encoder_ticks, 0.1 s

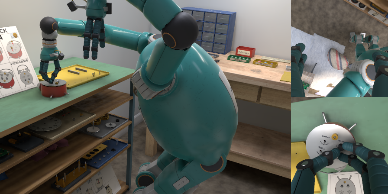R joints 121 45 -66 85 95 -101 5, 550 -45 76, 0 0 -100, 46 89 0, 0, tips 0 -7 141, 12 14 145, -12 4 142. L joints 78 144 -8 108 -32 115 -63, 249 362 328, 0 0 -100, 0 -100 0, 126, tips 0 75 145, 12 -74 147, -12 -74 147. Torso joints 333. Base. Camera 14 1334 559, 8 -93 -36, -99 -11 6
3426,2554,1292,3010,3128,904,2110,0,0,-7,141,12,14,145,-12,4,142,2939,3687,1954,3278,1687,3354,1332,126,0,75,145,12,-74,147,-12,-74,147,333,0,0,2048

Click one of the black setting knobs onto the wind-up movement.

3434,2585,1306,3003,3139,882,2081,19,0,-20,147,12,16,147,-12,16,146,2937,3688,1956,3278,1688,3353,1333,126,0,75,145,12,-74,147,-12,-74,147,333,0,0,2048
